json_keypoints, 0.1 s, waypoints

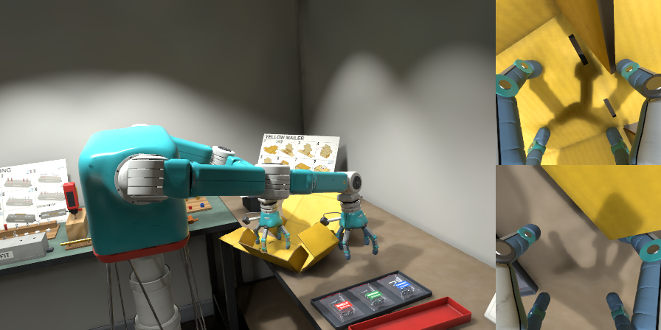R 628 -190 871, 7 -15 -99, 88 48 -1, 100, tips 0 -57 123, 56 0 123, 0 57 123, -57 0 123. L 423 29 835, 0 0 -100, -70 72 0, 100, tips 0 57 123, 55 0 123, 0 -57 123, -56 0 123. Base. Camera 27 -1158 1461, 26 93 -26, 95 -29 -8
{"right": {"points": [619.2, -172.4, 989.4, 575.0, -219.0, 871.6, 680.1, -161.0, 870.3], "thumb": [0.0, -56.9, 123.4], "index": [56.4, 0.0, 123.0], "middle": [0.0, 56.6, 122.9], "ring": [-56.8, 0.0, 123.0]}, "left": {"points": [423.1, 29.3, 954.9, 381.4, 72.0, 834.6, 465.3, -14.3, 835.2], "thumb": [0.0, 57.0, 123.2], "index": [55.3, 0.0, 123.4], "middle": [0.0, -56.8, 123.4], "ring": [-56.2, 0.0, 123.3]}, "base": [0.0, 0.0, 0.000]}

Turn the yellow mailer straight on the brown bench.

{"right": {"points": [601.5, -181.8, 987.5, 556.5, -225.9, 869.2, 660.7, -167.3, 868.1], "thumb": [0.0, -56.3, 122.6], "index": [57.2, 0.0, 123.0], "middle": [0.0, 56.9, 122.9], "ring": [-56.4, 0.0, 122.7]}, "left": {"points": [425.6, 32.4, 945.2, 383.4, 75.0, 825.3, 467.4, -10.1, 825.1], "thumb": [0.0, 56.3, 123.0], "index": [52.8, 0.0, 124.2], "middle": [0.0, -55.3, 123.5], "ring": [-70.2, 0.0, 121.3]}, "base": [0.0, 0.1, -0.001]}
